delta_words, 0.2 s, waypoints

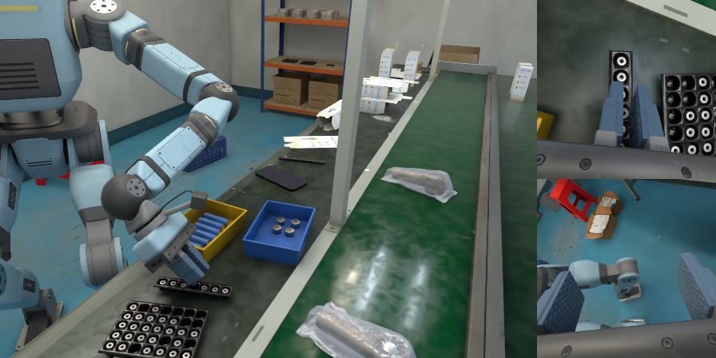R -658 216 577, 76 47 45, 28 39 -88, 94. L -120 451 527, 65 74 -20, -29 0 -96, 10. Camera 1252, 1 45 89, 100 -2 0

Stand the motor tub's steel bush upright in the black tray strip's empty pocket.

R right 0 L down 8 tipaway 0 close 3
